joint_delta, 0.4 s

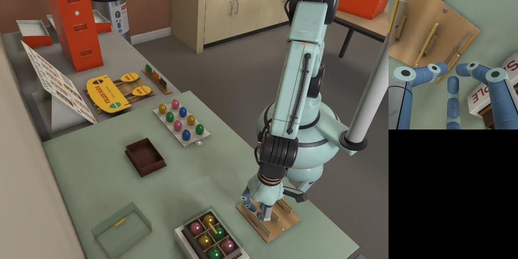R joints -33 18 117 -9 37 37, 336 230 70, 0 0 -100, 100 6 0, 14, tips 0 -18 144, 12 7 143, -11 7 143. Torso joints 214. Base. Camera 759 506 800, -42 -61 -68, -84 55 3

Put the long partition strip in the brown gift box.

R502513506498475535513t500497503i507504503m493504503
